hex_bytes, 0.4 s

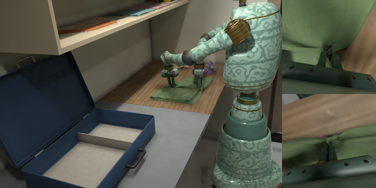R 338 703 1719, 1 100 0, -45 0 -89, 4. L 160 730 1812, 13 99 -5, -84 14 52, 15. Base. Camera 748, -3 39 92, 100 9 0

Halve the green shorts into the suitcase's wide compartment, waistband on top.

800800800800800800FFF8057F48027FC7F7805EF1800800800
